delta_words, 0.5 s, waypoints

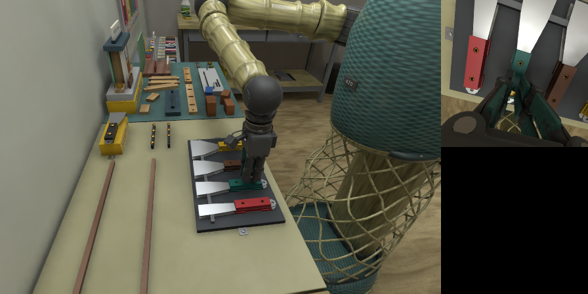R 102 461 517, 0 100 0, -16 0 99, 12. Base. Camera 523, 2 59 81, 100 -4 0

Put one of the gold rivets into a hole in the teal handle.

R right 1 down 11 close 4
